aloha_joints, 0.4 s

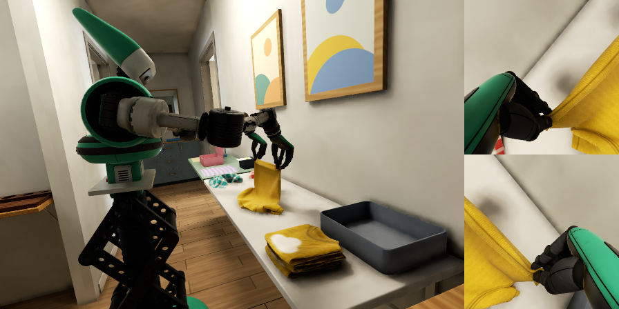R joints 77 26 -76 79 60 -75 37, 575 -60 190, -20 -7 -98, 94 26 -21, 0, tips 13 40 124, 22 50 126, 3 52 125, -12 47 122, -28 49 109. L joints 67 38 -62 86 58 -77 27, 570 162 189, -21 5 -98, -95 24 22, 0, tips 15 -37 125, 22 -50 126, 2 -47 124, -12 -47 122, -28 -49 109. Torso joints 328. Base. Camera 140 -914 408, 26 95 -16, 96 -28 -9
[1.177, 0.672, -1.082, 1.496, 1.020, -1.352, 0.470, 0.00, 0.015, -0.037, 0.125, 0.022, -0.050, 0.126, 0.002, -0.047, 0.124, -0.012, -0.047, 0.122, -0.028, -0.049, 0.109, 1.349, 0.457, -1.318, 1.383, 1.048, -1.307, 0.638, 0.00, 0.013, 0.040, 0.124, 0.022, 0.050, 0.126, 0.003, 0.052, 0.125, -0.012, 0.047, 0.122, -0.028, 0.049, 0.109, 0.328, 0.000, 0.000, 0.000]

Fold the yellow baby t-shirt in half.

[1.172, 0.678, -1.082, 1.514, 1.018, -1.355, 0.480, 0.00, 0.020, -0.076, 0.103, 0.019, -0.027, 0.113, 0.006, -0.037, 0.119, -0.012, -0.048, 0.122, -0.028, -0.049, 0.109, 1.345, 0.466, -1.318, 1.402, 1.045, -1.312, 0.647, 0.00, 0.021, 0.078, 0.102, 0.018, 0.028, 0.114, 0.005, 0.040, 0.119, -0.012, 0.047, 0.122, -0.027, 0.049, 0.109, 0.328, 0.003, 0.001, 0.000]
